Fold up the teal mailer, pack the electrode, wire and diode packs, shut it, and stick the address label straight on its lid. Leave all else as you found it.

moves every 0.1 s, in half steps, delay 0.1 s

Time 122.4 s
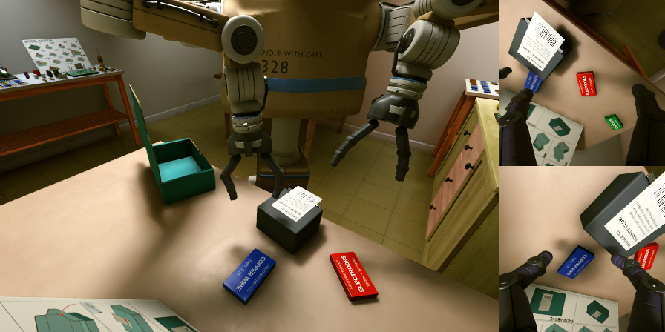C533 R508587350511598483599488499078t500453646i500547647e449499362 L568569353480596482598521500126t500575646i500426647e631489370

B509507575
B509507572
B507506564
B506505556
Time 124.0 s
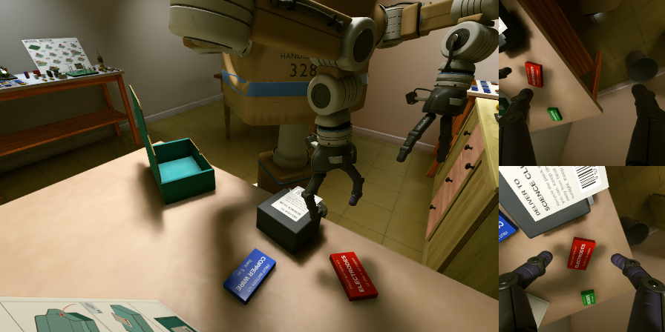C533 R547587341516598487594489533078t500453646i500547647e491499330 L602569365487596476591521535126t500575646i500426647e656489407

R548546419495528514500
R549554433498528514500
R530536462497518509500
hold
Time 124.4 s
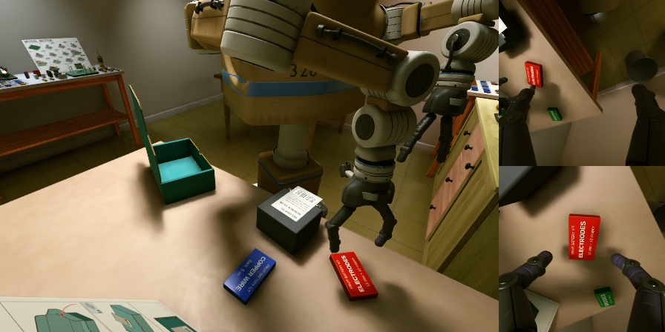C533 R556596326504599484599499516078t500453646i500547647e505505333 L602569365487596476591521535126t500575646i500426647e656489406

hold
hold
hold
hold
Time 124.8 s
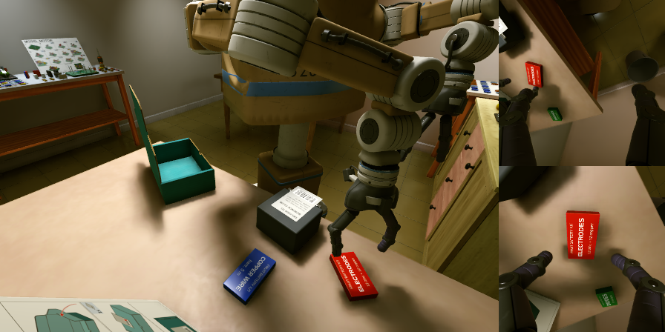C533 R557598324502599483599500513078t500453646i500547647e508507334 L602569365487596476591521535126t500575646i500426647e656489407

hold
R497498500
hold
hold
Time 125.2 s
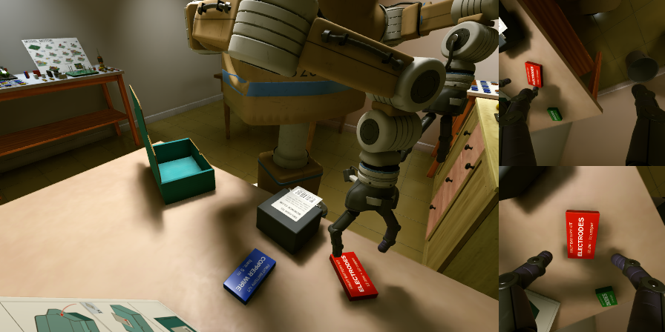C533 R557598324502598483599500513078t500453646i500547647e507507334 L602569365487596476591521535126t500575646i500426647e656489407

R499498501
hold
R499518499t500502500i500497500
R500554494t500506500i500492500
R500570492t500502500i500498500
R501556496t500506500i500492500
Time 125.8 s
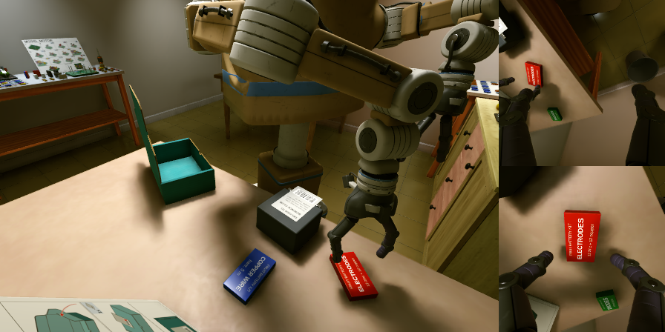C533 R557604323502599483599500513073t500455646i500545647e508511335 L602569365487596476591521535126t500575646i500426647e656489407

R499542499t500499500i500502500
R497532503e510518507
R497520503
R499508501
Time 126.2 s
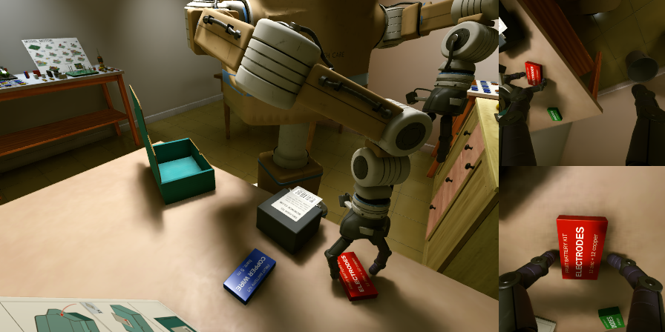C533 R558614322502599483599500513069t500457646i500543647e510517336 L602569365487596476591521535126t500575646i500426647e656488406

hold
hold
Rt500505500i500495500
hold
Rt500505500
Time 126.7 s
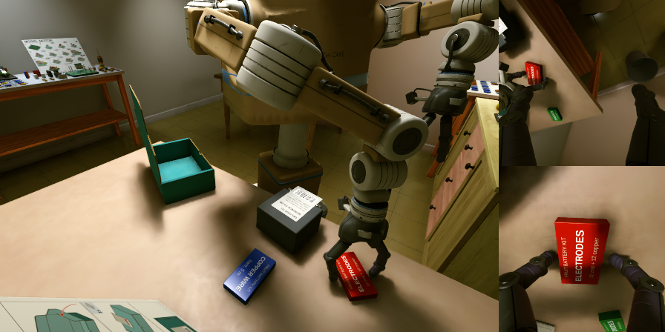C533 R558615322503598483599500513070t500457646i500544647e510518336 L602569365487596476591521535126t500575646i500426647e656488406

Rt500505500i500495500
Rt500505500i500495500
Rt500505500i500495500
Rt500505500i500495500
Rt500505500i500495500
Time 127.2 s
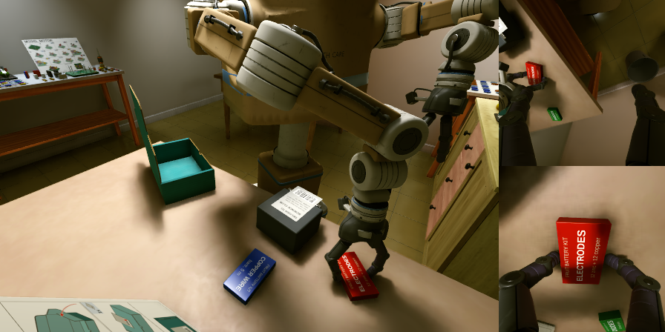C533 R558615322503598483599500513056t500465646i500537647e510518336 L602569365487596476591521535126t500575646i500426647e656488406

Rt500501500i500499500
Rt500503499i500493499
Rt500506499i500488498
Rt500509498i500485497
hold
Rt500510498
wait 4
R496496504
hold
hold
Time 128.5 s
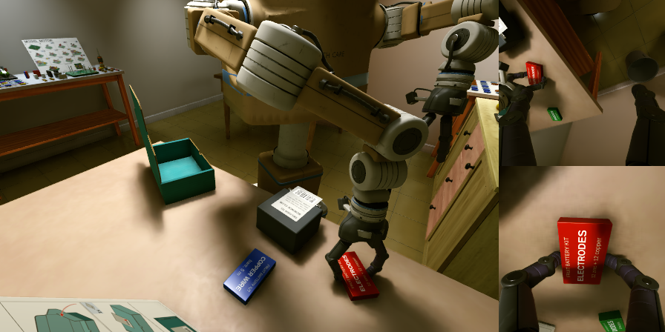C533 R558615322503598483599500513051t500467646i500535646e510518336 L602569365487596476591521535126t500575646i500426647e656488406

hold
R487452499499504501500
R473408499499506501500
R459394511499508501500
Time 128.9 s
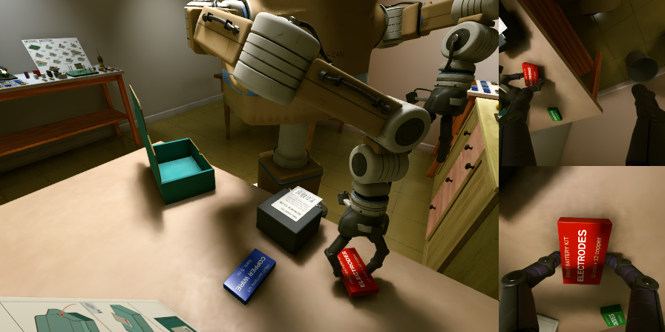C533 R556609322502598482599500511051t500467646i500535646e509515335 L602569365487596476591521535126t500575646i500426647e656489406

R448402526500508500500e454418485
R433416542500506500500e453410492
R423436553499506501500e453422497
R414454562501506501500e450434500
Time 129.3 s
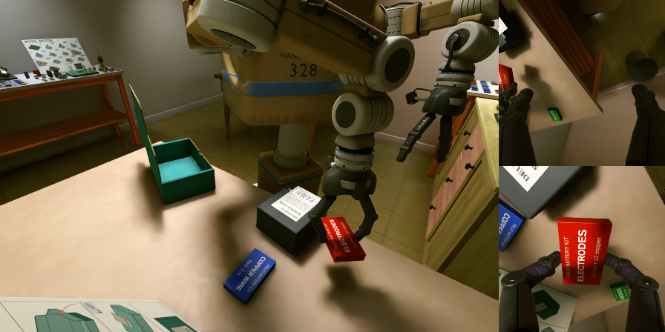C533 R544591328501598481600500507051t500467646i500535646e499499332 L602569365487596476591521535126t500575646i500426647e656489407

R410470567e450452500
R407484570e455474499
R410494567501502501500
R423500559
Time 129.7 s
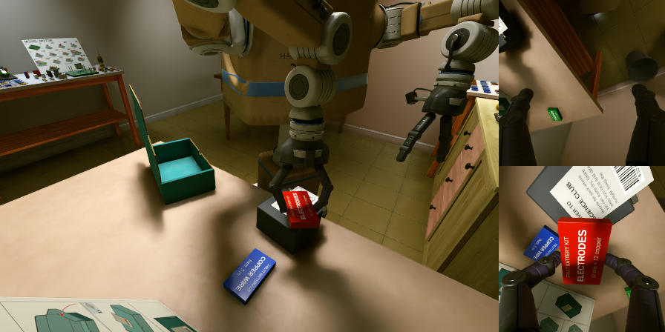C533 R526586342501598481600500505051t500467646i500535646e489488332 L602569365487596476591521535126t500575646i500426647e656489407

R439504547503500500500
R466502528
R486498512
hold
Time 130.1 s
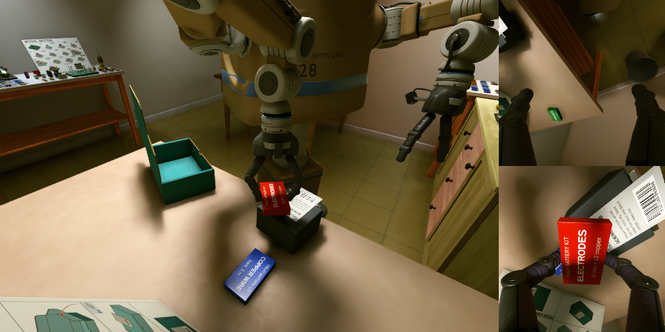C533 R516587350502598482600499505051t500467646i500535646e484489331 L602569365487596476591521535126t500575646i500426647e656489407

hold
R500498503
hold
B500500498
B500500492
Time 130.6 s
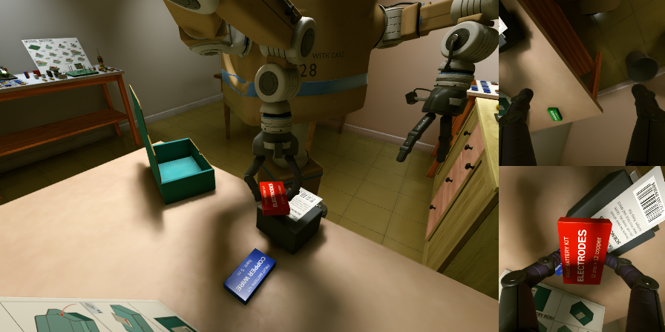C533 R516587350501598483600499504051t500467646i500535646e484489331 L602569365487596476591521535126t500575646i500426647e656489407

B500500483
B500500473
B500500463
B500500455
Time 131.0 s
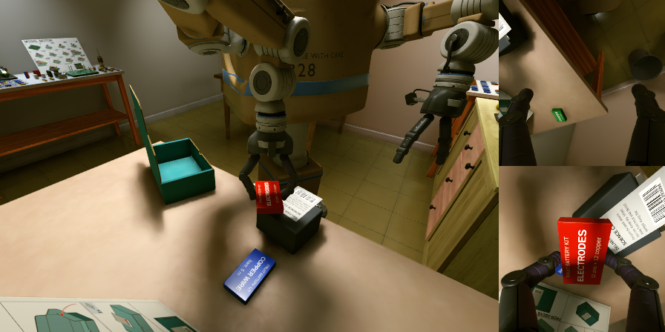C533 R512587351500598483600500500051t500467646i500535646e480489334 L599569362486596477593521531126t500575646i500426647e654489401

B500500447
B500500441
B500500433
B500500429
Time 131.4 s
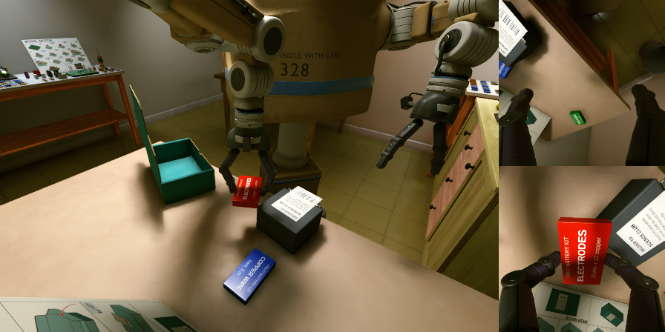C533 R501587355498598483599500487051t500467646i500535646e465489344 L589569355483596479596521518126t500575646i500426647e648489384

B500500425
B500500420
B500500420
B500500417
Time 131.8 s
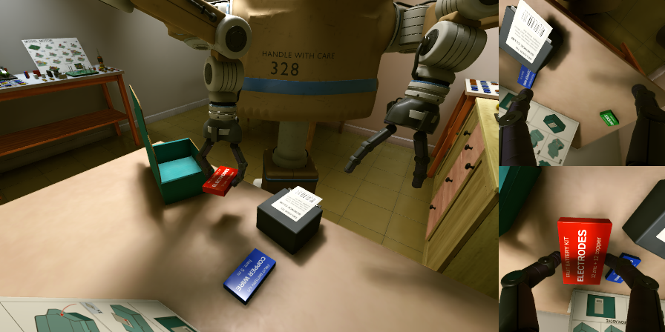C533 R485587366494598483594499466051t500467646i500535646e447489363 L571569346479596483598521497126t500575646i500426647e634489361

B500500417
B500500419
B500500420
B500500424
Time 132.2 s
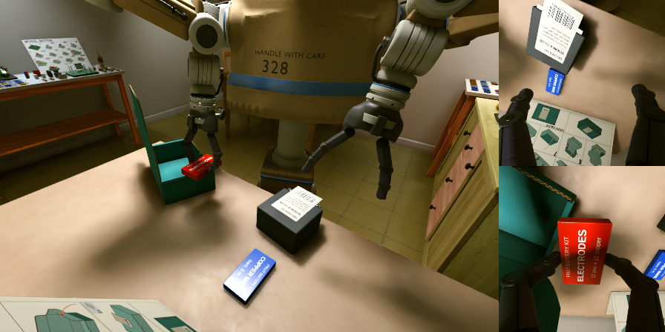C533 R469587383490598486581499441051t500467646i500535646e433489388 L546569341475596489593521471126t500575646i500426647e614489340

B500500429
B500500435
B500500442
B501500448
